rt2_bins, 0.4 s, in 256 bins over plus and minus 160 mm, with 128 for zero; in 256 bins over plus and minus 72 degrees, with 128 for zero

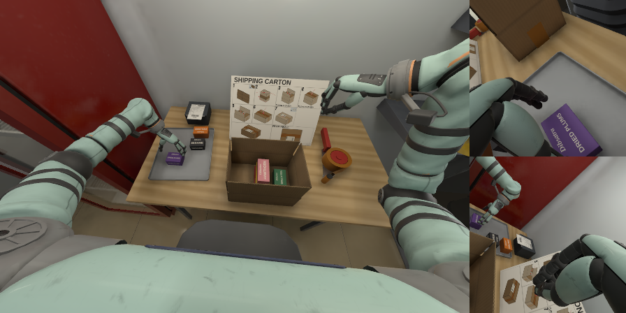R 395 -188 387, 15 21 -97, 55 79 26, 0, tips 10 35 104, 18 41 105, 3 42 105. L 443 321 74, -22 15 -96, 2 99 15, 81, tips 13 10 103, 18 -89 104, 4 -89 105. Base. Camera 72 7 646, 54 5 -84, 9 -100 0

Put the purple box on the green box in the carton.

0 128 128 128 128 128 128 255 128 128 128 128 128 128 128 128 128 128 128 95 128 128 128 0 128 128 128 128 128 128 128 128 128 128 128 128
